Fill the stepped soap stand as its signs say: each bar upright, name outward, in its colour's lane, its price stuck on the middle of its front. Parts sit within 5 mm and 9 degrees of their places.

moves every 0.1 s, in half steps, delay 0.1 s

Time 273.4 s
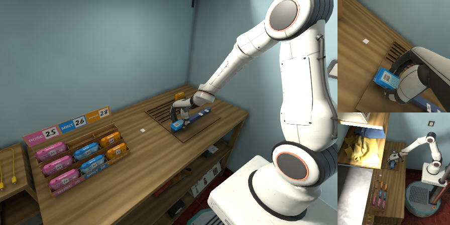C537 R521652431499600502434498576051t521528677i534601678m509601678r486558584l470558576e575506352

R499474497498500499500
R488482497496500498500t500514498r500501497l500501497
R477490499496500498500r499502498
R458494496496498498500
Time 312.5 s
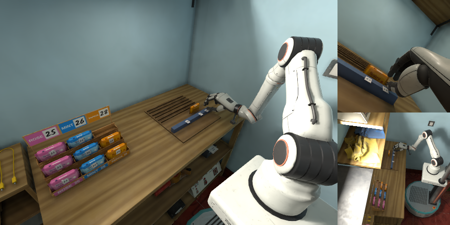C537 R575651472450564558457423548013t521550677i534584678m509584678r486557594l469556585e616538388

R522532472520500519500
R513538484517498516500
R502532496511500509500
R495522502505502504500
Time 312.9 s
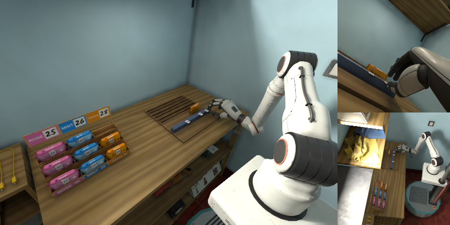C537 R578657469443552564465414538013t521550677i534584678m509584678r486557594l469556585e621553393

R488508508
R487504510
R491500507
hold
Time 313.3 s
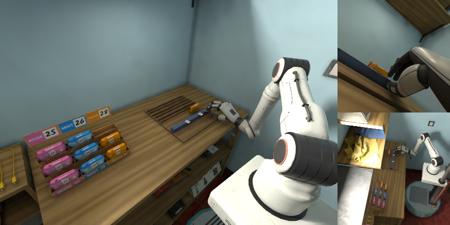C537 R576659471443550565467414538013t521549677i534584678m509584678r486557594l469556585e619555395

hold
Rt500502500m500499500
Rt500506500i500496500m500495500
hold
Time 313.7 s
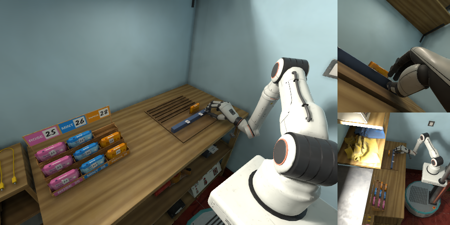C537 R576659471443550565467414538010t521552677i534583678m509582678r486557594l469556585e619555395

Rt500505500i500496500m500495500
Rt500500499i500496500m500495500
Rt500499500i500496500m500495500
Ri500495500
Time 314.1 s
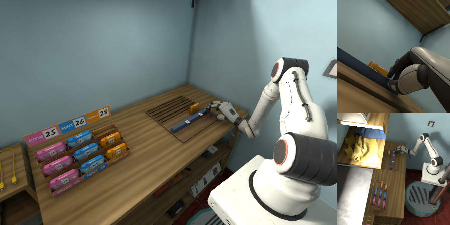C537 R576659471443550565467414538002t521554677i534577678m509576679r486557594l469556585e619555395

Ri500499500m500499499
Rt501505498i500499499m500498498r500500499l501500499
R501500498500498500500t501509497i499498499m500496498r500500496l501500496
Rt501510497i499497499m500495498
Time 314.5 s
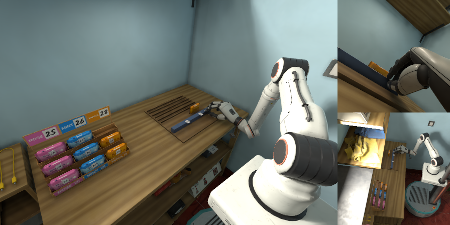C537 R576659471443550565466414537000t522556676i533576678m509576678r486557591l470556582e619555395

Ri499497499r500500496l501501496
Rm499494497r500500496l501501496
Rt500507498r500500496
Rr500501496l500501497
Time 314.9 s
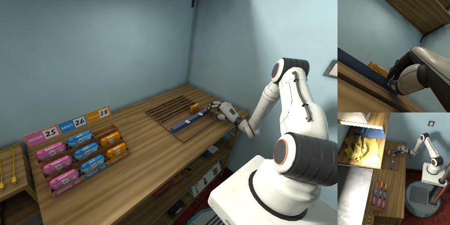C537 R576659471443550565466413537000t521557676i533576678m509576678r486557587l470557578e620555395

Rr500501496l500501497
R498492499
R498484499r499501496l500501497
R496474498499500497500
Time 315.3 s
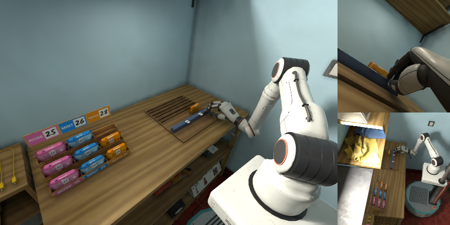C537 R576657471443550565466414537000t521557676i533576678m509575677r486557582l470558575e619554394

R494468500497502497500i499496499l500501498
R478460506495502496500t500503499i500498499m500498499r500500501l501500500
R459450515495500496500t500499500i500501500m500501500l500499502
R448452520495498496500t500498500m500502500
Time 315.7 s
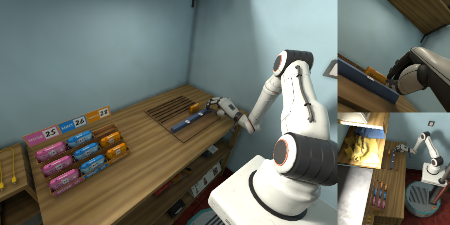C537 R571649473445554564464416540000t521556676i533576678m509575677r486558582l469559574e614544391

R448462520497498497500t500498500i500502500m500502500
R449472518497498497500t500497500i500503500m500503500l501500500
R449476518497498497500t500496500i500505500m500504500
R453478519497498497500t500489500i500510500m500511500r500498504l501498503
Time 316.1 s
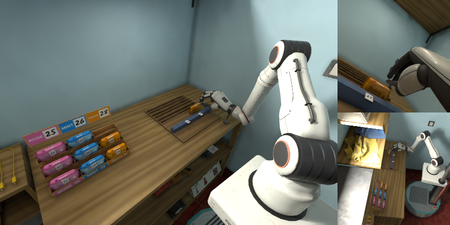C537 R559643479445558560461418542007t521552676i533581678m509579677r486558582l469558575e606538389

R459486515497498497500t500481500i500514500m500516500r500497505l501498506
R475490509t500480500i500512500r500500508l500499505
Rt500484500m500508501l500500504
R499498497t500491500r500501505
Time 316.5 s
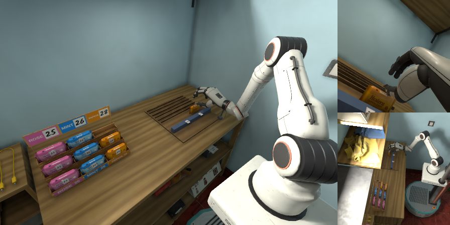C537 R554641481445559559460419543041t521532676i533594678m509594678r486556590l469556581e602536389

Rt500496500l501500502
Rt500500501r500500502l501500502
Rt500503501
Rt500505501l500499502
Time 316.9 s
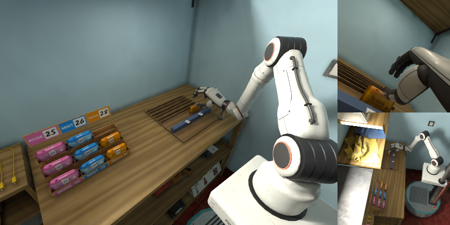C537 R554642480445559559460419543045t521529677i533594678m509595678r486557593l470556584e602536389

Rt500505500
R501502498499500497500t500505500
R501514498494500493500t500504500
R499522497489500489500t500504500
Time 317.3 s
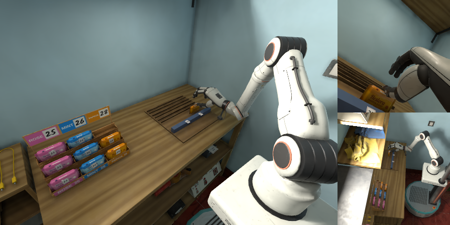C537 R554643480447561558458421545039t521535677i533594678m509595678r486557593l469555585e602536389

R499524497486502488500t500503499
R499520497483502484500
R498516499478500480500
R496514500475500477500
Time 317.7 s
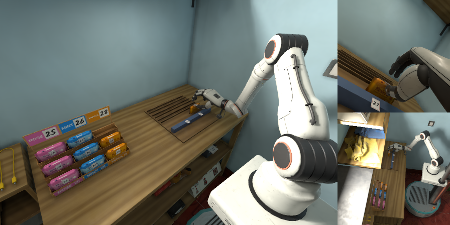C537 R554649480454574549450433555036t522538676i533594678m509595678r486557593l469555585e600532386

R492512503474500474500
R491512507471500471500t500499501
R490512509466500468500
R490514509466500468500
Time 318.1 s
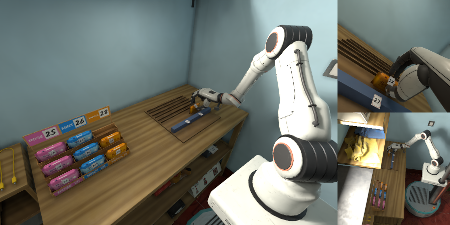C537 R553654481471591530438459567036t521537677i533594678m509595678r486557593l469555585e595526382

R492512510471500471500
R492510510476502475500t500501500m500498500
R492510508481502479500i500497501m500494500
R491512507482500482500
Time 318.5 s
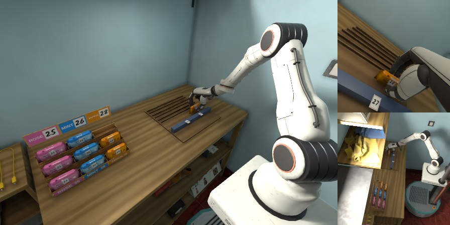C537 R552659482490599509433487573033t522538677i533593678m509592678r486557593l469555585e590526382

R493512506485498483500i500496500m500494500
R494510504490500487500i500494500m500494500
R497510501493500491500i500494500m500494500
R497510501494500493500i500494500m500494500
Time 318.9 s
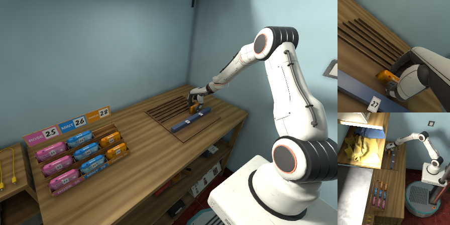C537 R551661483499600501432498573027t522538677i533587678m509585678r486557593l469555585e587529384

R500508500i500494500m500494500
Ri500494500m500494500
Ri500494500m500494500
Ri500493499m500499499
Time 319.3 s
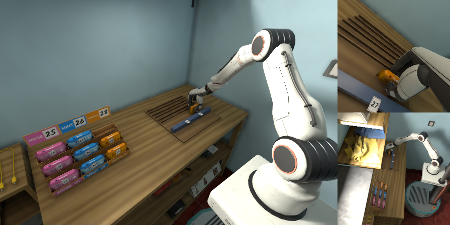C537 R551662483500600500432500573021t521537677i533580679m509578679r486557593l469555585e586530385

R499498497i500493499
Rt500507499i500499499m500497499l501500499
Rt501512498i499498499m500495499r500501498l501501498
Rt502516497i499497498m500494498r500500496l501501496
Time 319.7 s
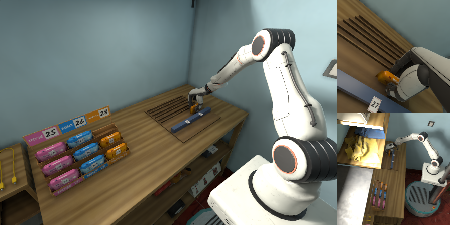C537 R551662483500600500432500573018t521539677i534578678m509578678r486557592l470556583e586530385

Rt501514497i499495498m500494497r500500496
Rr500500496l501501496
Rm499493497r500500496l501501496
Rr500501496
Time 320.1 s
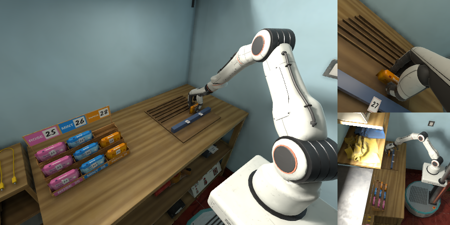C537 R551662483500600500432500573018t522539677i534578678m509578678r486557587l470557578e586530385

R501500498r500501496l500500497
R501502498r499501496l500500497
R501504498t501511498m500494498
R501506498t500504499i499498499m500498499r500500501l501500500
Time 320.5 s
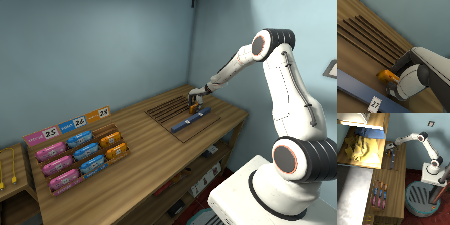C537 R551662483500600500432500573018t522539677i534578678m509577678r486558583l470557575e586530385

Rt500499500i500501500m500501500l501500502
R499508497t500499500r500500502
R501504498t500499500i500502500m500502500r500500501
R504492495t500498500i500503500m500503500
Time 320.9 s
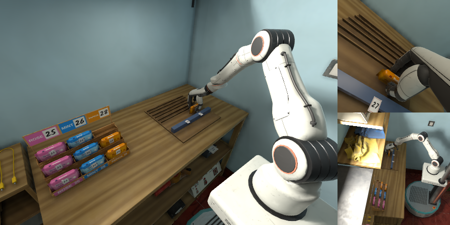C537 R551663483500600500432500573021t521537677i534580678m509579678r486557585l470557577e586530385

R508482492501500503500t500496500i500505500m500505500r500500501l500500501
R508474492504500506500i500511500m500511500r500500503l500499502
R506478492508498508500t500500499m500510500r500498504l500500504
R505484493512498512500t500504500r500498504l500500504
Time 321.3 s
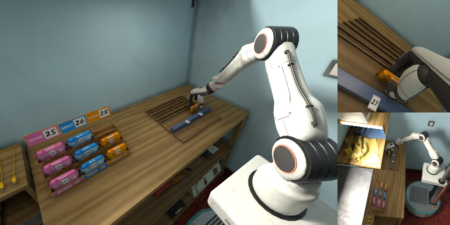C537 R552659482497600503432496573034t521534677i534590678m509589678r487557588l470557579e588527383

R506488492515498515500t500505500r499500503l500500502
R508490492518500518500t500505500r499500503l500500502
R506492492520504519500t500504500r500501502l500499502
R508498492520504519500r500501502
